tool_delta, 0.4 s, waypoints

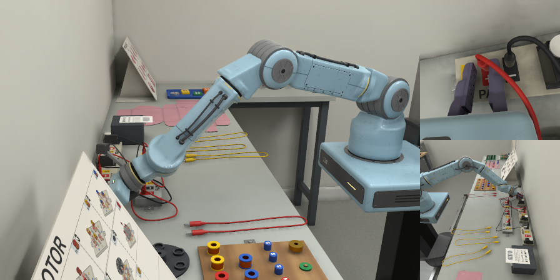R -256 467 896, -83 55 -11, -13 1 99, 18. Base. Camera 511, 1 33 94, 100 -2 0

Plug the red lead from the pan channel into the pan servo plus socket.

R515504461500500499499 B500501500
